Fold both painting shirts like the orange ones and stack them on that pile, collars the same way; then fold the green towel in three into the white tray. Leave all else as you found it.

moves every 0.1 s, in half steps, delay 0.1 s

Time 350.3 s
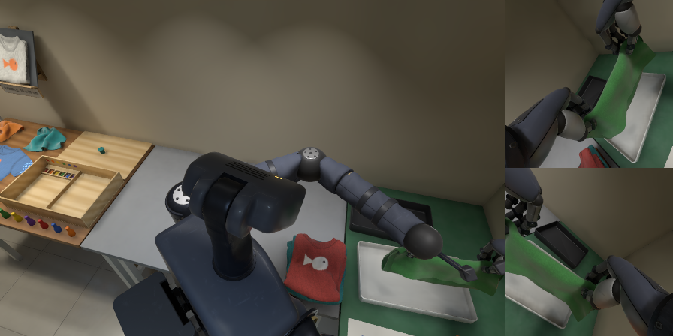C546 R651692335501600504515496599005t516539623i521559626m504559625r487552622l473554609e606656243 L606692345497600507430502429003t517460623i521440626m504444625r488449622l472448609e536645385

Rt501519492
hold
R501500502500500500500 L501500502500500500500 B500500500
hold
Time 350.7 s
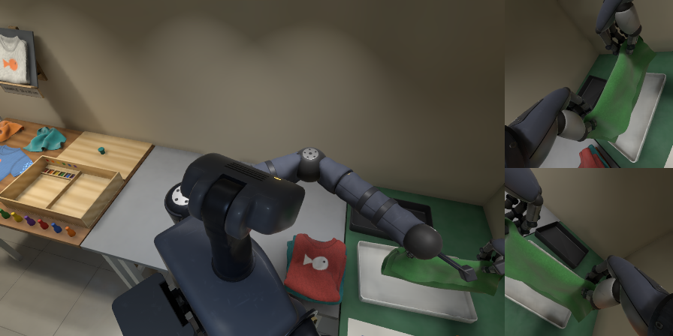C546 R651692335501600505515495599005t516539623i521559626m504559625r487552622l473554609e606656243 L606692345497600507430503429003t517460623i521440626m504444625r488449622l472448609e536645385

hold
hold
L496500502
hold
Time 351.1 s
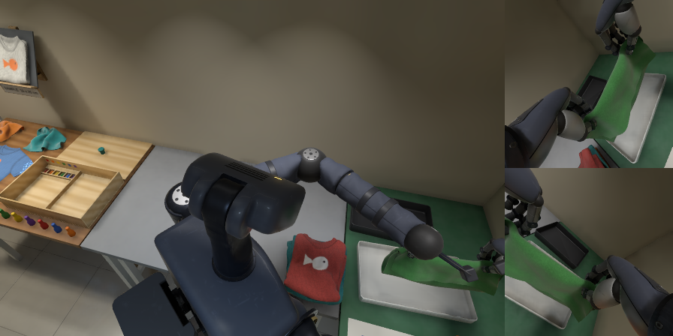C546 R651692335501600505515495599005t516539623i521559626m504559625r487552622l473554609e606656243 L606692345497600507430503429003t517460623i521441626m504444625r488449622l472448609e536645384

hold
hold
hold
hold
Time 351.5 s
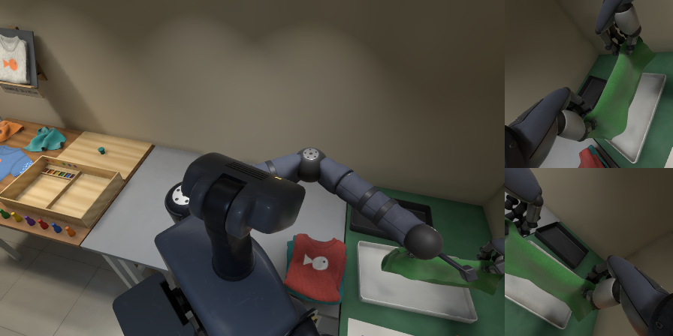C546 R651692335501600505515495599005t516539623i521559626m504559625r487552622l473554609e606656243 L606692345497600507430503429003t517460623i521440626m504444625r488449622l472448609e536645384

hold
hold
hold
hold
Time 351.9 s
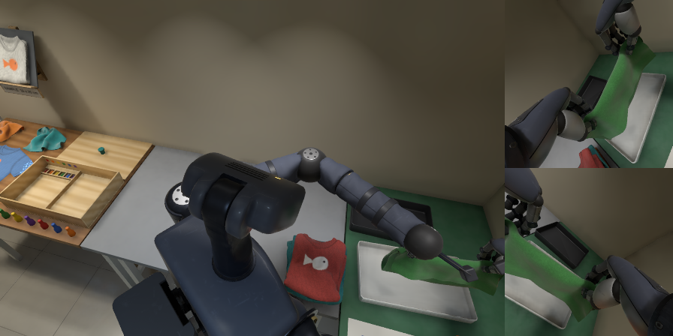C546 R651692335501600505515495599005t516539623i521559626m504559625r487552622l473554609e606656243 L606692345497600507430503429003t517460623i521440626m504444625r488449622l472448609e536645384

hold
hold
hold
hold
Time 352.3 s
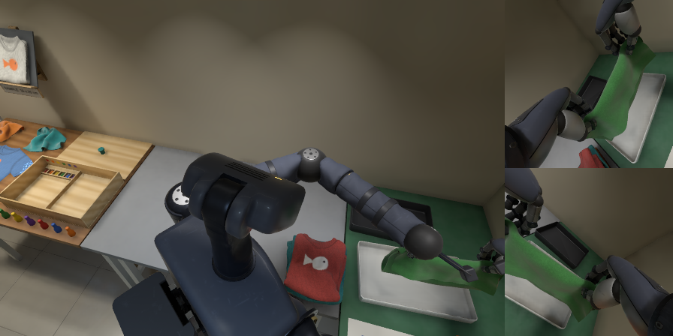C546 R651692335501600505515495599005t516539623i521559626m504559625r487552622l473554609e606656243 L606692345497600507430503429003t517460623i521440626m504444625r488449622l472448609e536645384

hold
hold
R498502501 L496502502
R500512500 L496512502
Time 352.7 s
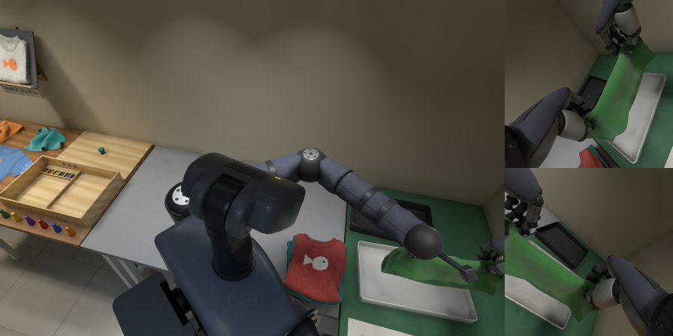C546 R651692335501600505515495599005t516539623i521559626m504559625r487552622l473554609e606656243 L606692345497600507430503429003t517460623i521440626m504444625r488449622l472448609e536645384

R501524497 L498524501500502500500
R501532497 L498534501500504500500
R501538497 L498540501
R501544497 L498544501501504502500
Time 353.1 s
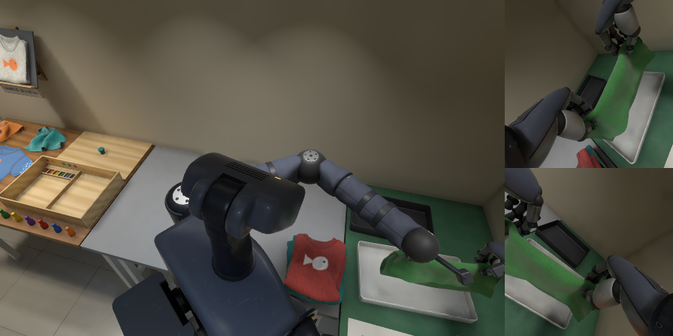C546 R651696334501600505515495599005t516539623i521559626m504559625r487552622l473554609e606658243 L606696345497600507429503430003t517460623i521440626m504444625r488449622l472448609e536648385

R501548497499502498500 L498548501500506500500
R499552498 L496552502
R499554498 L496554502498504501500
R499554498 L496556502499506503500e497548504
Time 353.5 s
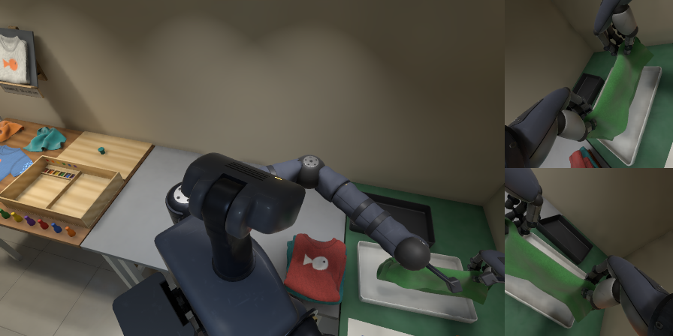C546 R651707334501600504516496599005t516539623i521559626m504559625r487552622l473554609e605662242 L606707344497600507427503432003t517460623i521440626m504444625r488449622l472448609e536654385

R501554497e497512499 L498556501e495560503
R501552497 L497554499500504500500e492560502
R500548500 L496550500e492546502
R500544500 L496546500500504500500e491546500
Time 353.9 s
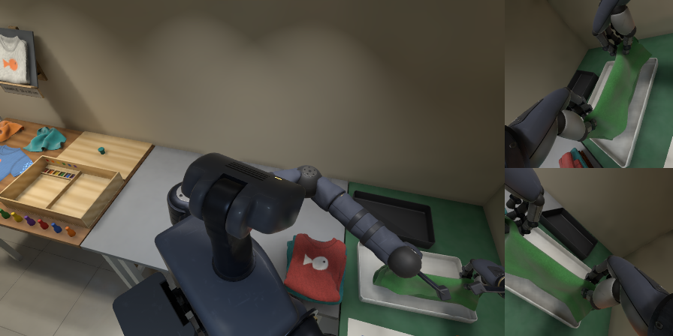C546 R651719333501600504516496599005t516539623i521559626m504559625r487552622l473554609e605665242 L606718344497600507425502434003t517460623i521440626m504444625r488449622l472448609e535665385

R500540500 L496542502e490548498
R500536500 L496538502500502500500
R500528500 L496530502500502500500
R500514500 L496518502
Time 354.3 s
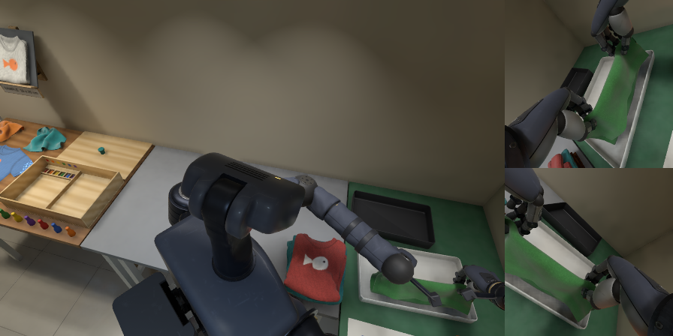C546 R651728333501600504516496599005t516539623i521559626m504559625r487552622l473554609e605668243 L606727344497600507424502435003t517460623i521440626m504444625r488449622l472448609e534673384

R500504500
hold
hold
R503502505 L499504507
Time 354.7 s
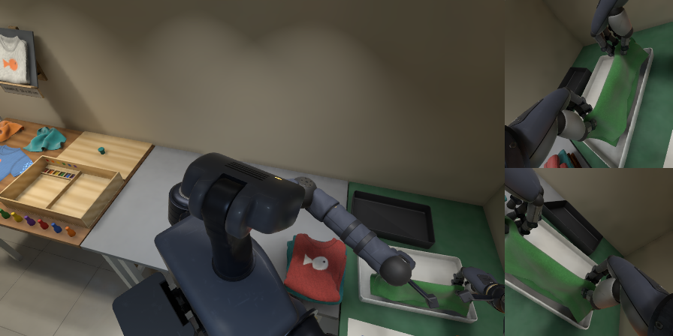C546 R651730333501600504516496599005t516539623i521559626m504559625r487552622l473554609e605669243 L606729344497600507423502436003t517460623i521440626m504444625r488449622l472448609e533674384

R504504512 L500508513
R505506518498502501500 L501510520
R505508522 L501512524498502501500
R506510524 L502514526
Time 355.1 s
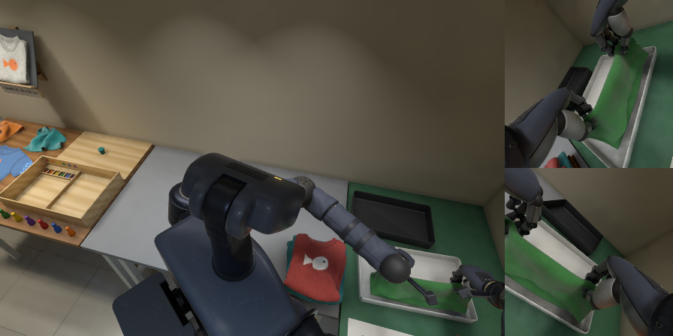C546 R652731336501600503516497599005t516539623i521559626m504559625r487552622l473554609e605670246 L607731347497600507423502436003t517460623i521440626m504444625r488449622l472448609e533675385

R507514526497500499500 L503514528498500501500e490516515
R508516528 L504518529498500501500e483528516
R507518530497500499500 L504522534496500502500
R508522532496500500500 L505524536496500502500
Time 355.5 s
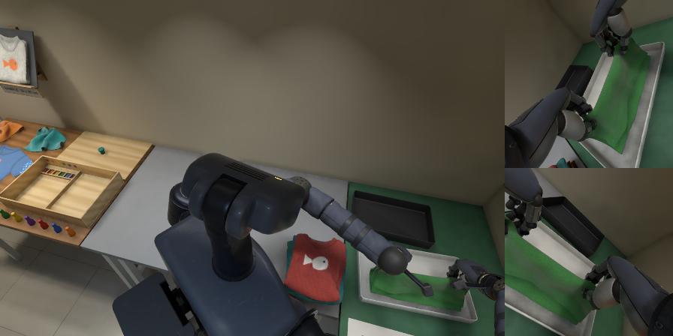C546 R653734342501600502516498599005t516539623i521559626m504559625r487552622l473554609e607672252 L608734352497600505423501436003t518460623i521440626m504444625r488449622l472448609e531678388

R508524532496500500500 L505526536496500502500
R508526532496500500500 L503530535496500502500
R507528530496500500500r500499500 L503530532496502502500
R506528528 L504530529496500502500
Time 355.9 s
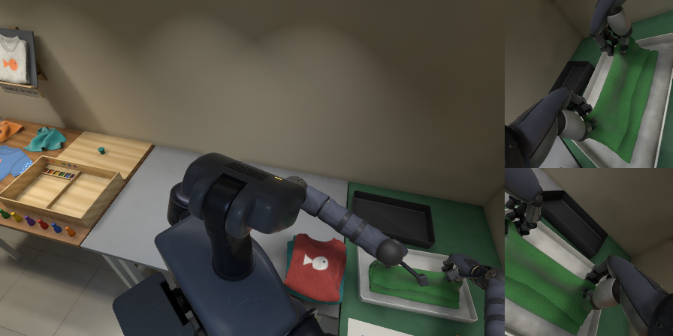C546 R654740349500600498516502599005t516539623i521559626m504559625r487552622l473554609e607674262 L610740359495600502423498436003t518460623i521441626m504444625r488449622l472448609e528681391

R506530524496500500500 L502532529496500502500
R504530520 L501532524496500500500
R503528519497500499500 L502532521496500500500
R503526514497500499500 L500530518496500502500
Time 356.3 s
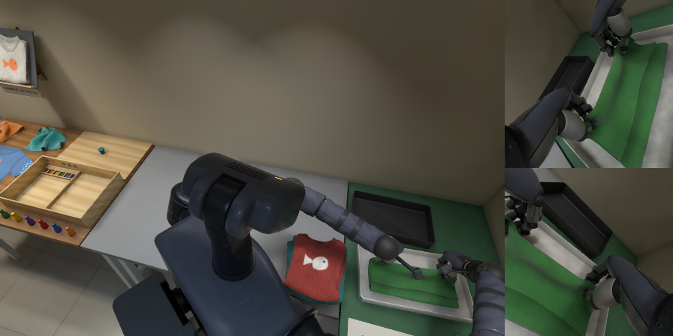C546 R655747354499600496516504599005t516539623i521559626m504558625r487552622l473554609e607678271 L611746365495600499423495436003t518460623i521441626m504444625r488449622l472448609e526684392

R504526512 L499528514
R502524508498500501500 L498526510
R501520506 L497522508498502501500
hold
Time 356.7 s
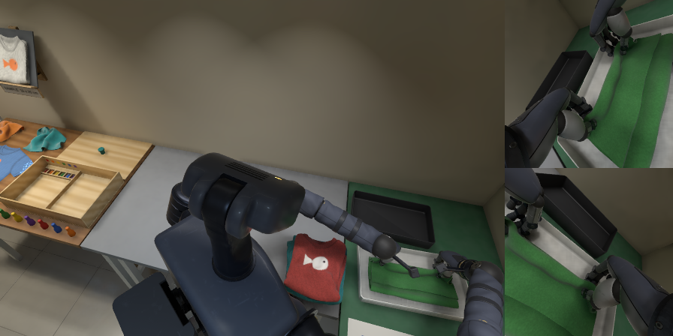C546 R656752356499600494516506599005t516539623i521559626m504558625r487552622l473554609e605681278 L611752367494600498423494436003t518460623i521441626m504444625r488449622l472448609e526687392

L497506504
R502502499
R502502499
hold
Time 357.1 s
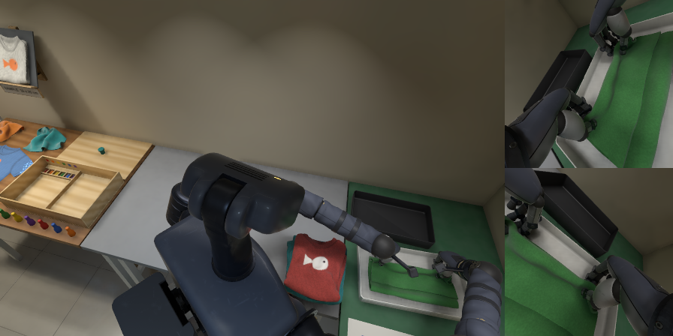C546 R656753357499600494516506599005t516539623i521559626m504558625r487552622l473554609e605681279 L611753367494600497423493437003t518460623i521441626m504444625r488449622l472448609e525687392

hold
Rt501514495i500489496m500496498r500503500l499503500 Lt499488495i499511496m500504498r500497500l499497500
Rt500500499i500500498m500503499r500509500l499507500 Lt498501499i500501498m500495499r500491500l499491501
Rt499488501i500508499m500509500r500516500l498514500 Lt498512501i500492499m500489500r500488500l501487500
Rt499486501i500509499m500509500l500512500 Lt497515502i500491500m501489500r500486500l500488500
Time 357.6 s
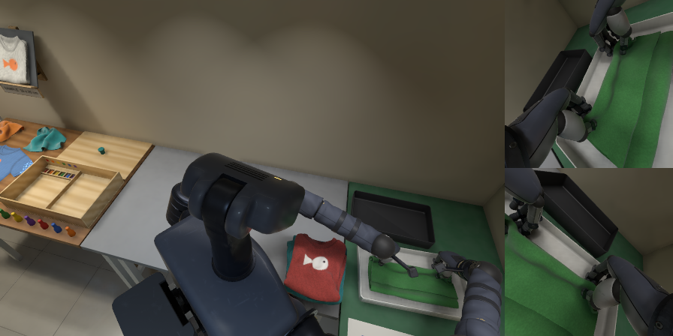C546 R656753357499600494516506599008t516538623i521561626m504561625r487558622l472558609e605681279 L611753367494600497423493437007t517462622i521439625m504440625r488443622l472442610e525687392

Rt499486501i500509500m500508500r500509500l500509500 Lt498515502i500491501m500492501r500490500l501493500
Rt499490501i500504500m500503500l501505500 Lt498511501i500495500r500494500l500493500
Rt499493500l501503500 Lt499507500m500499500
Ri500499500 Li500501500
